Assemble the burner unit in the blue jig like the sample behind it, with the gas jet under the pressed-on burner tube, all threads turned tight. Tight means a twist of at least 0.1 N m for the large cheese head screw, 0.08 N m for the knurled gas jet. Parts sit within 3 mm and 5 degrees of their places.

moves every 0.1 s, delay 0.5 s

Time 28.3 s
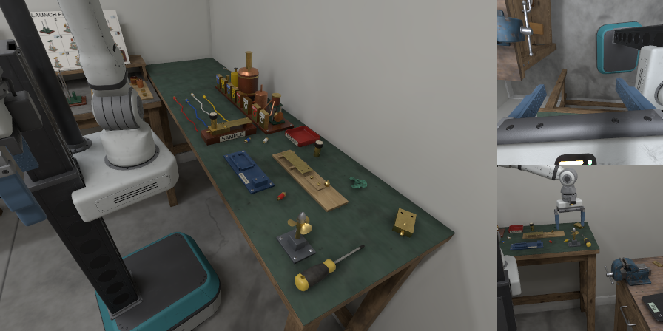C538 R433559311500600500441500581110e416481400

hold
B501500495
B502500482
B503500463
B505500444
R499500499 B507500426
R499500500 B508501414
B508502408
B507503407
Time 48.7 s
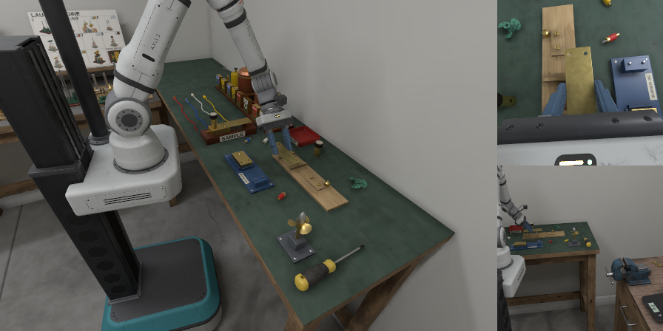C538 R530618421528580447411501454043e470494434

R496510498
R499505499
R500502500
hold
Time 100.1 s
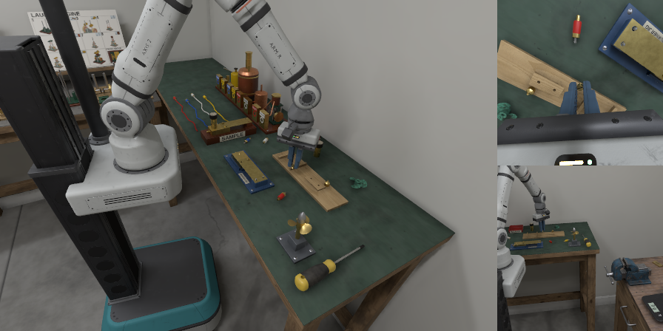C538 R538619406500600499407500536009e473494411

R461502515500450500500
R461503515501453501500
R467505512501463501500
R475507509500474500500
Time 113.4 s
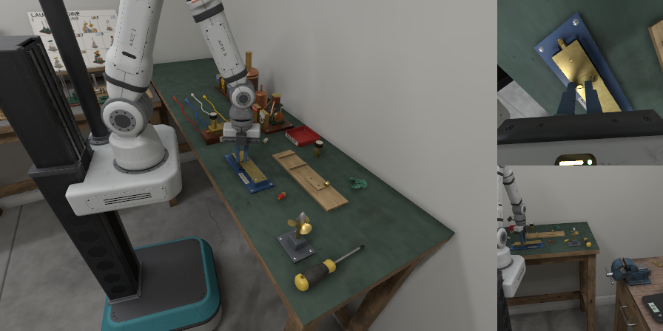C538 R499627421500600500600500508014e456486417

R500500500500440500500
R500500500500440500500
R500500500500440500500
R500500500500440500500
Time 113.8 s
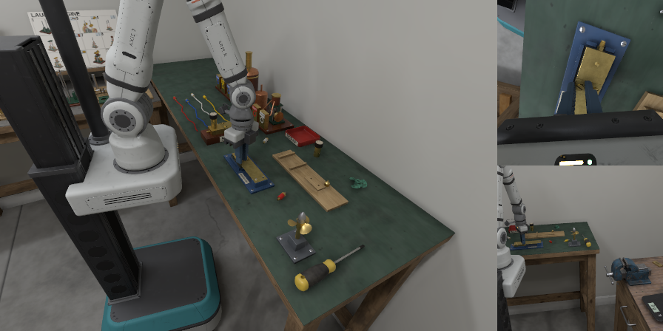C538 R499627421500600500557500582014e456486417

R500500500500440500500
R500500500500439500500
R500500500500439500500
R500500500500440500500
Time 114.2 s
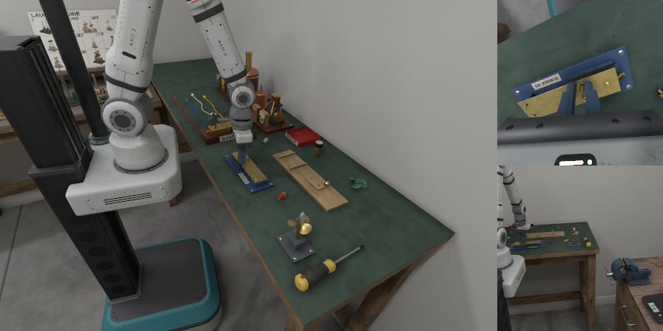C538 R499627421500600500472500596014e456486417

R500500500500440500500
R499499500500440500500
R499499500500440500500
R500500500500440500500
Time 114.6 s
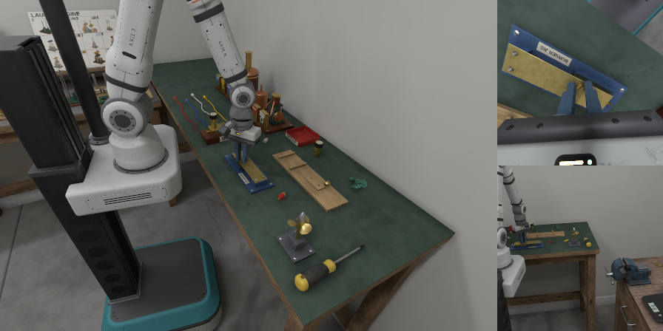C538 R499627421500600500407500538014e456486417

R500500500500440500500
R500500500500443500486
R500500500500461500500
R500500500500480500500
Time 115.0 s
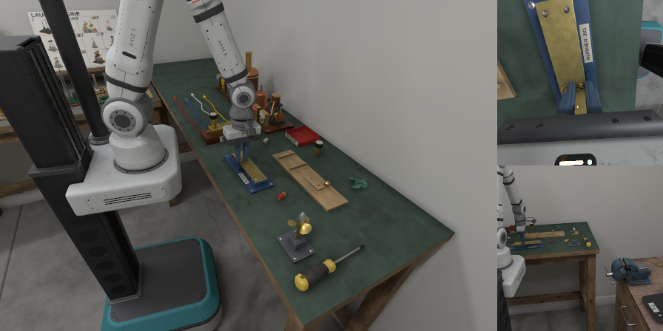C538 R499627421500600500412500452014e456486417

hold
hold
hold
hold
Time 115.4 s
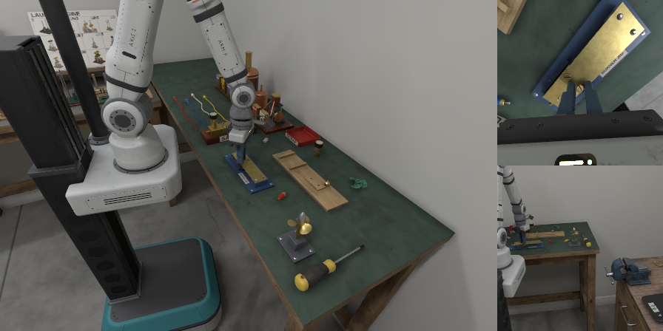C538 R499627421499600500477500403011e456486417

hold
R500500500500524500500
R500500500500549499500
R500500500500559499500
R500500500500560500500
R500500500500560500500
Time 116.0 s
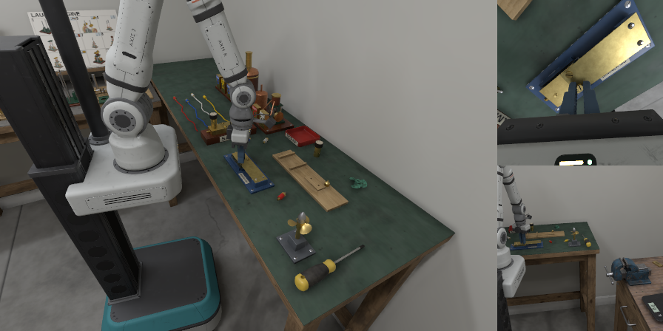C538 R499627421499600500487500401009e456486417

R500500500500560500500
R500500499500560500500
R500500499500560500500
R500500500500560500500
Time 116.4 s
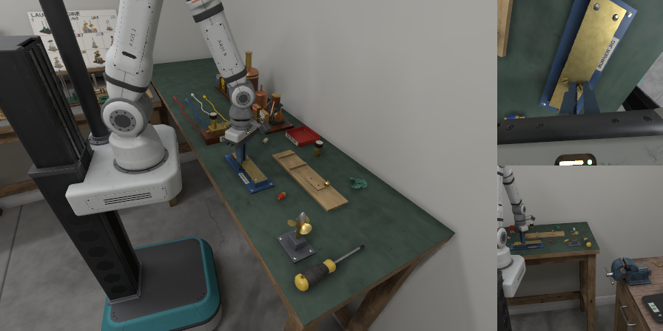C538 R499627421500600500436500423009e456486417

R500500500500561500500
R500500500500561500500
R500500500500560500500
R500500500500560500500
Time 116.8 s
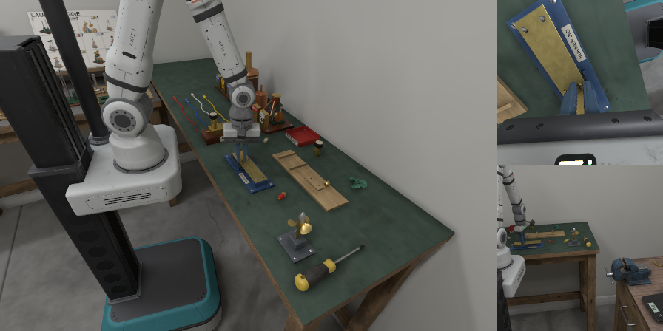C538 R499627421500600500400500502009e456486417

R500500500500560500500
R500500500500560500500
R500500500500560500500
R500500500500560500500
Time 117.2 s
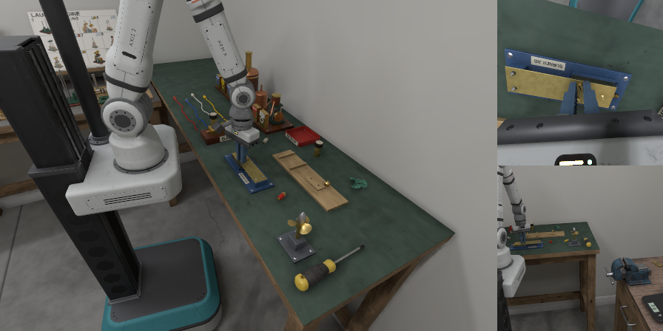C538 R499627421500600500439500579009e456486417

R500500500500560500500
R500500500500560500500
R500500500500561500500
R500500500500561500500
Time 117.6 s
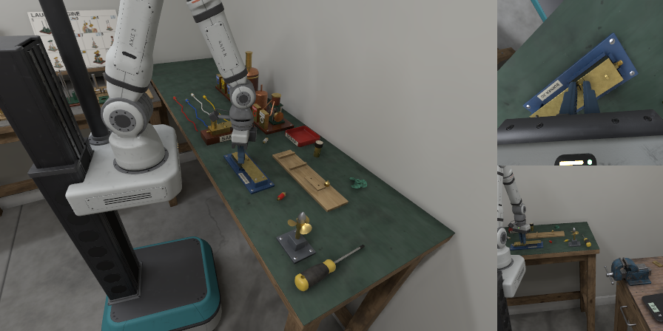C538 R499627421500600500523500597009e456486417

R500500500500560499500
R500500500500560499500
R500500500500560500500
R500500500500560500500
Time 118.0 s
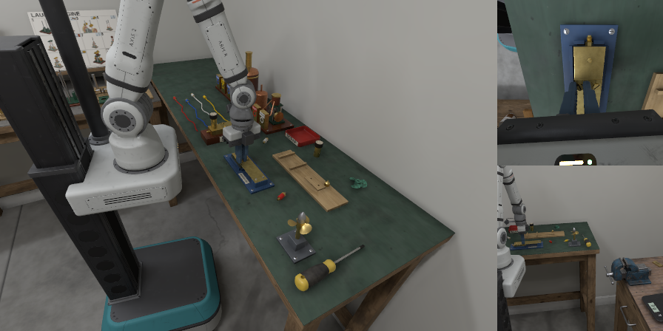C538 R499627421499600500590501544009e457486417

R500500500499557500510
R500500500500539500505
R500500500500520500500
R500500500
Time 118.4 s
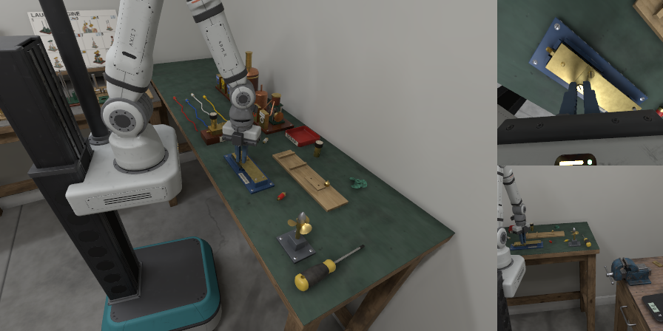C538 R499627421500600500590500457009e457486417

hold
R500500500500500500500
R500500500
hold
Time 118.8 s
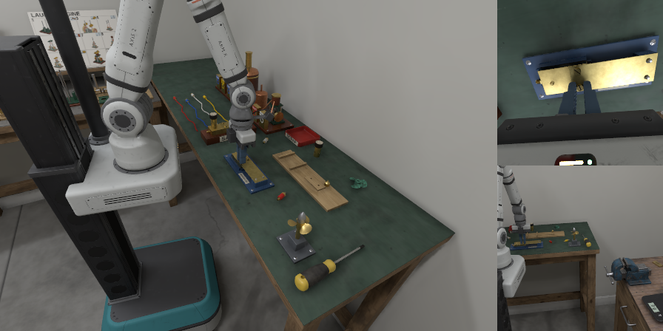C538 R499627421500600500535500406015e457486417

hold
R500500500500475500500
R500500500500450500500
R500500500500441500500
R500500500500440500500
R500500500500440500500
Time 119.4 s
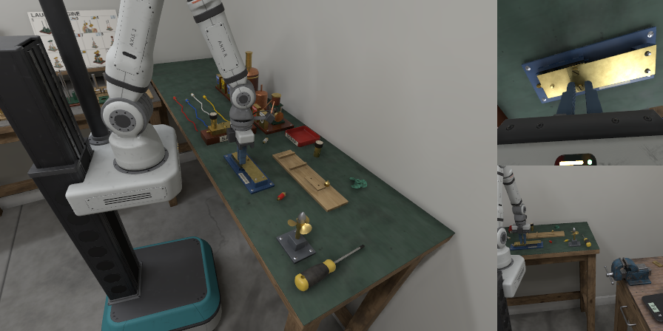C538 R499627421500600500529500404014e457486417

R500499500500440500500
R500499500500440500500
R500500500500440500500
R500500500500440501500
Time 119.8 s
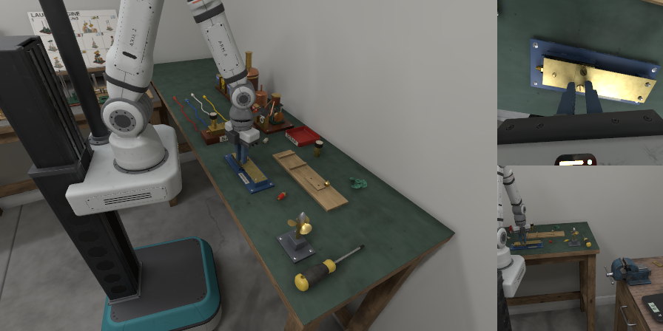C538 R499627421500600500576500435014e457486417

R500500500500440501500
R500500500500440500500
R499500500500440500500
R500500500500440500500
